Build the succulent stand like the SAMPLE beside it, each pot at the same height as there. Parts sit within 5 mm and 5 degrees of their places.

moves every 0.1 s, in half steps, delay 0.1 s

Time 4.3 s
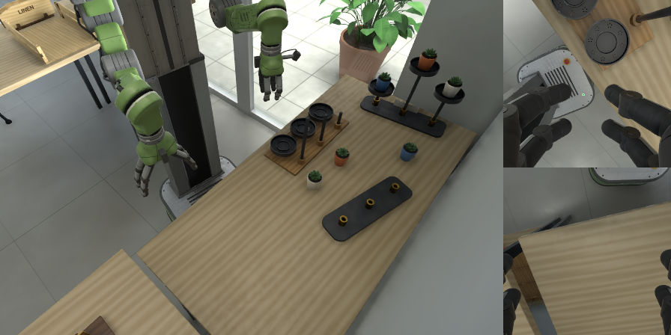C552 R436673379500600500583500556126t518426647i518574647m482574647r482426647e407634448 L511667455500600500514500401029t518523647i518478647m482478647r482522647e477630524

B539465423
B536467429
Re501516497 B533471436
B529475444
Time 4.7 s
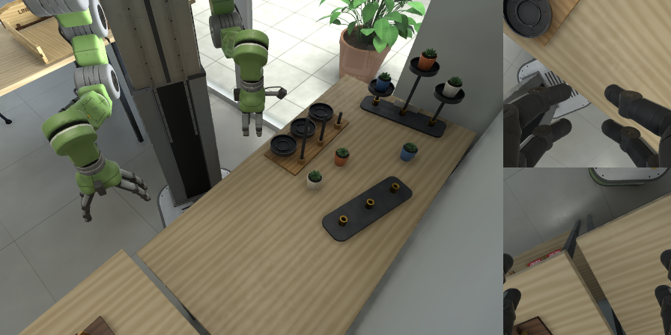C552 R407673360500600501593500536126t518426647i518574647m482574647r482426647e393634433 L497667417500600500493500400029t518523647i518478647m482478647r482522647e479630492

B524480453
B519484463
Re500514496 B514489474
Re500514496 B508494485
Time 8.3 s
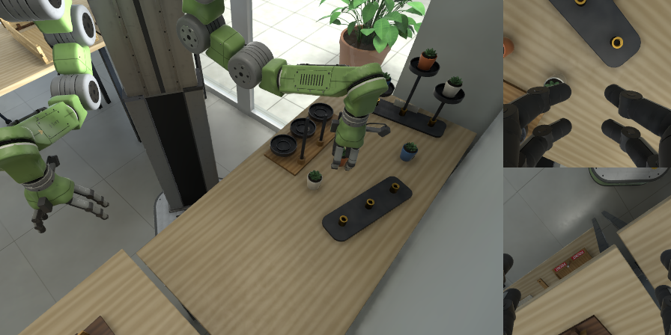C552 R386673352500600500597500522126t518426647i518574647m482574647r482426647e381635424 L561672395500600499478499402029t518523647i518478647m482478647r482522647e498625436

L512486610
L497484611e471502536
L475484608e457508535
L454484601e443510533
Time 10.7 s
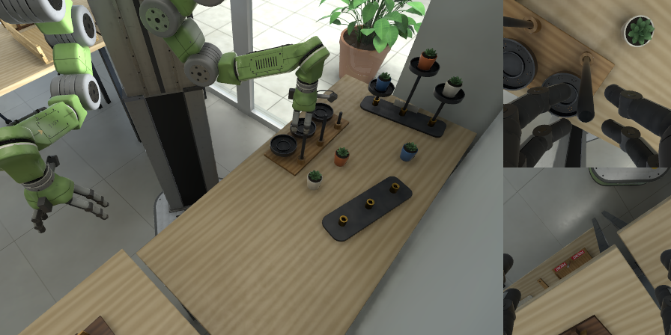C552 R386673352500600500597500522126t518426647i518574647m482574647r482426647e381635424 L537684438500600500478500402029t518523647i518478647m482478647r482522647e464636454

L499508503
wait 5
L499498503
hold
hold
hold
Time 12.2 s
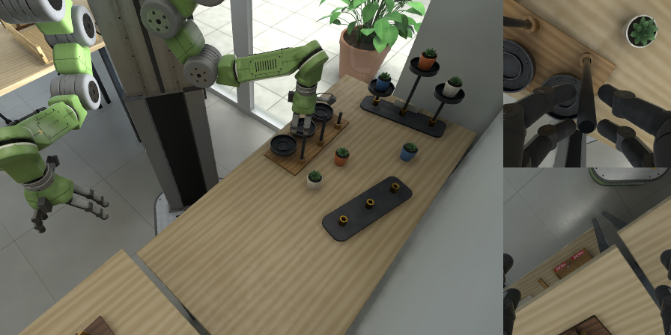C552 R386673352500600500597500522126t518426647i518574647m482574647r482426647e381635424 L537686438500600500478500402018t518516647i518483647m482483647r482517647e464637454

Lt500494500i500506500m500506500r500494500
Lt500494500i500506500m500506500r500494500
Lt500500499i500501500m500506500r500494500
Lt500500499m500506500r500494500
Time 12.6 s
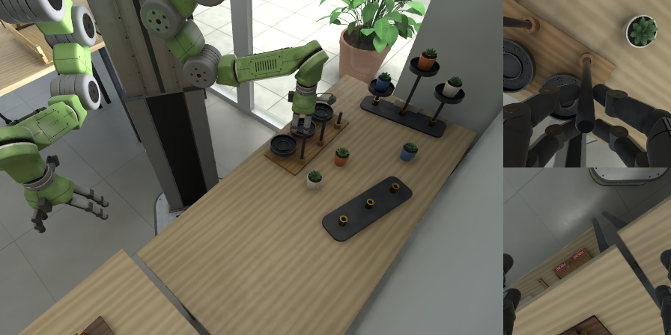C552 R386673352500600500597500522126t518426647i518574647m482574647r482426647e381635424 L537685438500600500478500402009t518511648i518486648m482489647r482511647e464637454

Lt500498499i500504499
Lt500492498i500509497m500505497r500495497
Lt500489496i500515494m500510494r500490494
Lt500487494i500518492m500513492r500487492
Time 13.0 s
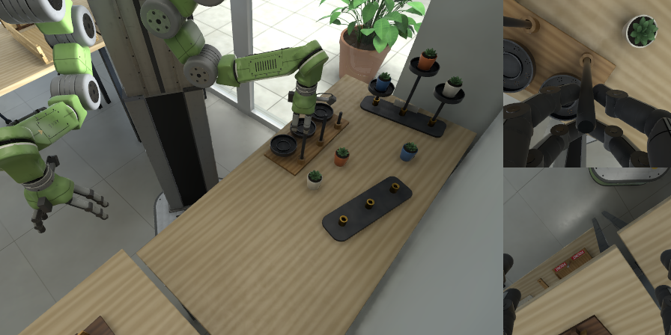C552 R386673352500600500597500522126t518426647i518574647m482574647r482426647e381635424 L537686438500600500478500402008t518511647i518487648m482494646r482506646e464637454

Lt500488495
L498490501m500512494r500488494
L498474501
L501456502
L501442502
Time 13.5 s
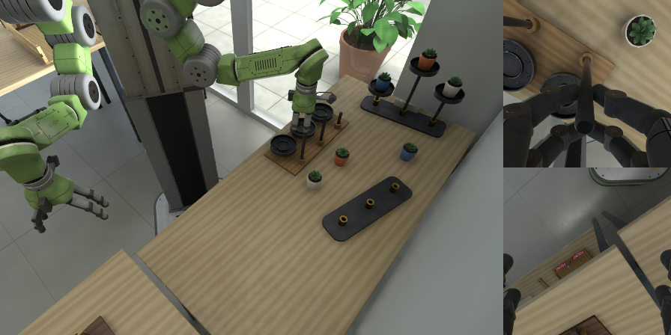C552 R386673352500600500597500522126t518426647i518574647m482574647r482426647e381635424 L537683438500600500478500402007t518510647i518487647m482494645r482506645e464636454

L501440502
L500446500
L510460497500498500500
L526474494500494500500
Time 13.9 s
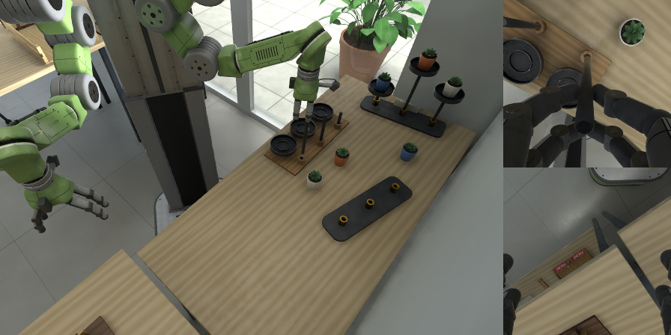C552 R386673352500600500597500522126t518426647i518574647m482574647r482426647e381635424 L537672438500600500478500402007t518510647i518487647m482494645r482506645e465630454

L546484489500490500500
L565488483500484500500
L582490476500480500500
L591494467500474500500
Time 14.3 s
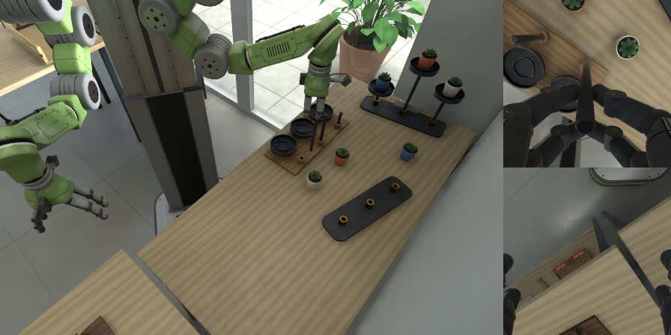C552 R386673352500600500597500522126t518426647i518574647m482574647r482426647e381635424 L546668435500600500485500401007t518510647i518487647m482494645r482506645e475628452

L592502455499472498500
L586510444499470498500e586494471
L576520433499470498500
L564526422499470498500
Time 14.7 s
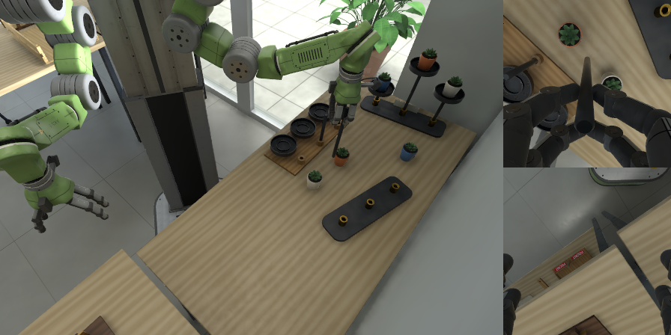C552 R386673352500600500597500522126t518426647i518574647m482574647r482426647e381635424 L565668426499600500505500400007t518510647i518487647m482494645r482506645e495628446

L552526421498472496500
L547518428498478496500
L541512442498482496500
L536506460498488496500
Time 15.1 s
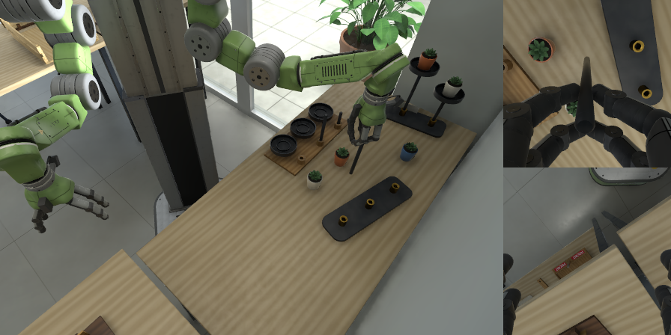C552 R386673352500600500597500522126t518426647i518574647m482574647r482426647e381635424 L577673410499600501524501403007t518510647i518487647m482494645r482506645e509629439

L524502477499492498500
L509498491
hold
hold
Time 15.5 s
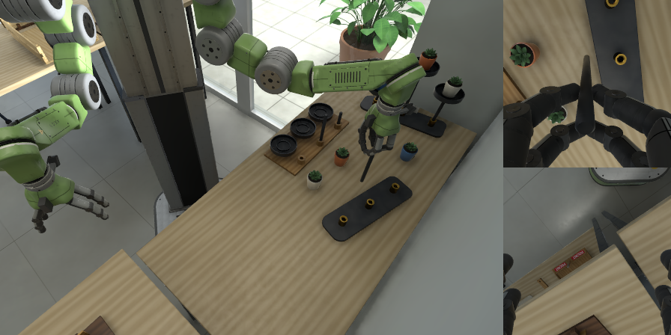C552 R386673352500600500597500522126t518426647i518574647m482574647r482426647e381635425 L583674404499600501530501405007t518510647i518487647m482494645r482506645e515628435

hold
L498498501499500498500
L499498498
L504498480
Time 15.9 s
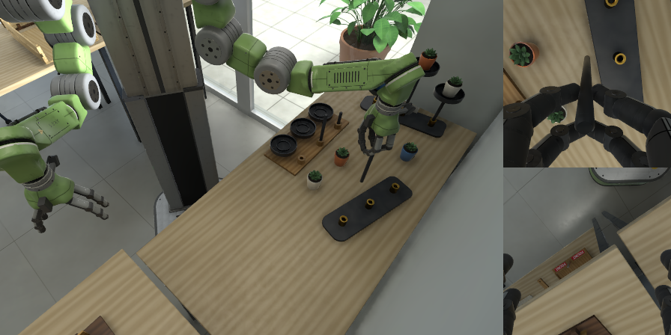C552 R386673352500600500597500522126t518426647i518574647m482574647r482426647e381635424 L583674404500600500530500405007t518510647i518487647m482494645r482506645e514629435

L511498459
L516498446
L516500441
L514502446
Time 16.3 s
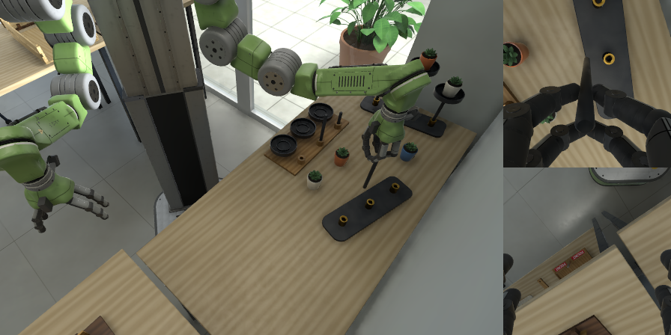C552 R386673352500600500597500522126t518426647i518574647m482574647r482426647e381635424 L585675397500600500530500405007t518510647i518487647m482494645r482506645e518628431

L509502460
L505504478
L501504488
L498508496
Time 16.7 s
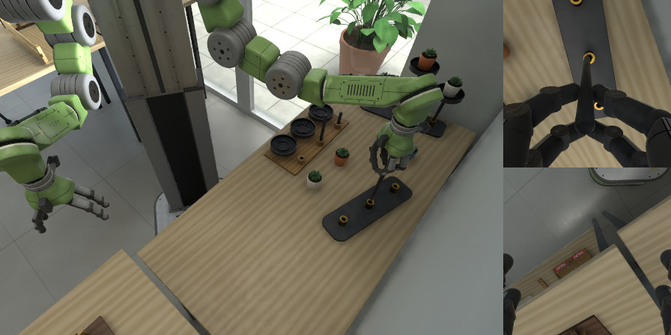C552 R386673352500600500597500522126t518426647i518574647m482574647r482426647e381635425 L588676388500600500530500405007t518510647i518487647m482494645r482506645e522626426

L497514499
L498518501
L498520501
L496522502
